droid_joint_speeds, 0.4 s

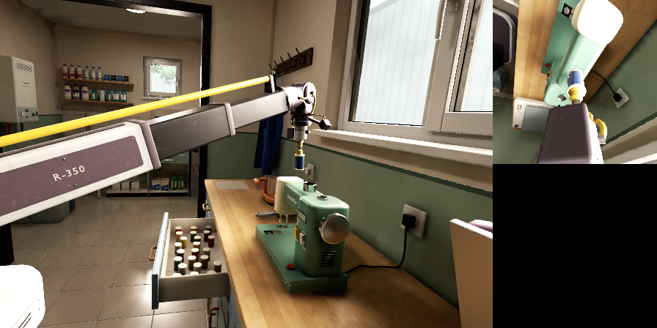R joints 63 106 178 180 0 -101 -102, 421 -732 1217, 4 -7 -100, 63 -77 8, 0. Torso joints 674. Camera -391 -369 1337, 96 -22 -18, -21 -98 6

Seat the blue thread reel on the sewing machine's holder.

[0.12, -0.06, 0.016, 0.016, -0.01, -0.12, -0.13, 1.00, 0.000]
